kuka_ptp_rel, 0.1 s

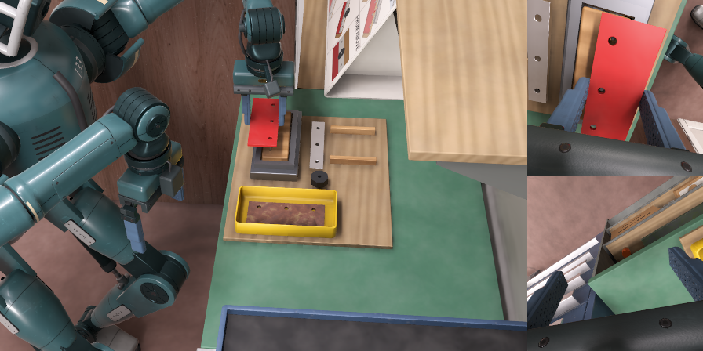R joints 121 39 -94 107 -62 98 -111, 392 -141 162, 0 0 -100, 0 100 0, 110. L joints 119 54 -105 113 -71 92 -13, 404 229 85, -1 0 -100, -93 -36 1, 54. Torso joints 254. Base. Camera 895 -820 1049, -31 65 -69, 91 41 -2

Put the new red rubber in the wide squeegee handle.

L: PTP_REL {A1 -0.66, A2 0.11, A3 -0.30, A4 0.40, A5 -0.71, A6 -0.69, A7 0.19}
L: GRIP(44.5)
